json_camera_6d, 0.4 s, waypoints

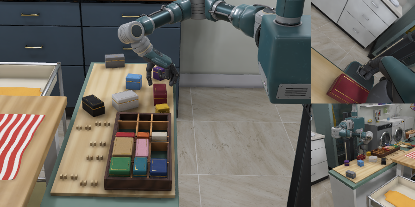R 19 -79 1747, 0 88 47, 100 -2 4, 60, tips 15 9 125, 24 85 126, 6 83 125, -10 40 66, -22 39 60. Base. Camera 1647, 1 -88 -47
{"arm": {"position": [0.019, -0.079, 1.747], "rotation": [-0.043, -0.471, 0.881, 0.999, -0.018, 0.039], "gripper": 0.060, "thumb": [0.015, 0.009, 0.125], "index": [0.024, 0.085, 0.126], "middle": [0.006, 0.083, 0.125], "ring": [-0.010, 0.040, 0.066], "little": [-0.022, 0.039, 0.060]}, "base": [0.000, 0.000, 0.000]}

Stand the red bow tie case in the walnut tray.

{"arm": {"position": [0.019, -0.057, 1.762], "rotation": [-0.044, -0.470, 0.881, 0.999, -0.011, 0.044], "gripper": 0.046, "thumb": [0.015, 0.016, 0.125], "index": [0.024, 0.078, 0.126], "middle": [0.006, 0.075, 0.125], "ring": [-0.010, 0.040, 0.066], "little": [-0.021, 0.039, 0.060]}, "base": [0.000, 0.000, 0.000]}
